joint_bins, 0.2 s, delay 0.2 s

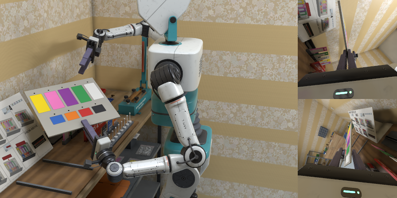R joints 110 46 -106 98 -19 43 3, 482 -1 1169, 2 91 -41, 32 -39 -86, 40. L joints -28 12 26 107 141 -68 -15, 373 271 1011, 67 -61 43, -30 31 90, 6. Torso joints 393. Base. Camera -162 1564 1623, 19 -92 -34, -98 -21 1

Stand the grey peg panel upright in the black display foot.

126 125 129 128 127 124 129 80 133 129 124 124 129 124 128 0 128 128 128 128
